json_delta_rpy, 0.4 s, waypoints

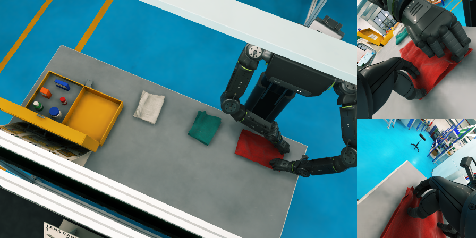R 228 146 14, 0 4 -100, 3 100 4, 35, tips 12 15 104, 20 63 105, 5 62 105, -8 34 55, -18 33 50. L 332 159 14, 0 -4 -100, 2 100 -4, 34, tips 13 -15 104, 20 -62 105, 6 -61 105, -9 -34 55, -18 -33 50. Base. Camera 1040 -245 1894, -36 -10 -93, -41 91 6

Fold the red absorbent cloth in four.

{"right": {"position": {"x": 0.6, "y": -0.1, "z": -3.5}, "rotation": {"roll": 0.3, "pitch": 0.1, "yaw": -0.1}, "grip": 0.00, "thumb": {"thumb_x": 3.1, "thumb_y": 24.7, "thumb_z": -6.1}, "index": {"index_x": -1.0, "index_y": -12.1, "index_z": -2.0}, "middle": {"middle_x": 0.0, "middle_y": -11.9, "middle_z": -3.0}, "ring": {"ring_x": 0.0, "ring_y": 0.0, "ring_z": -3.3}, "little": {"little_x": 1.0, "little_y": 0.5, "little_z": -3.4}}, "left": {"position": {"x": 0.4, "y": 0.5, "z": -4.1}, "rotation": {"roll": -0.6, "pitch": 0.1, "yaw": 0.0}, "grip": 0.05, "thumb": {"thumb_x": 2.1, "thumb_y": -24.4, "thumb_z": -5.2}, "index": {"index_x": -1.0, "index_y": 10.3, "index_z": -2.0}, "middle": {"middle_x": -1.0, "middle_y": 10.6, "middle_z": -3.2}, "ring": {"ring_x": 0.0, "ring_y": 0.0, "ring_z": -3.0}, "little": {"little_x": 1.0, "little_y": 0.0, "little_z": -2.0}}, "base": {"forward": 0.1, "left": 0.1, "turn_left": 0.0}}
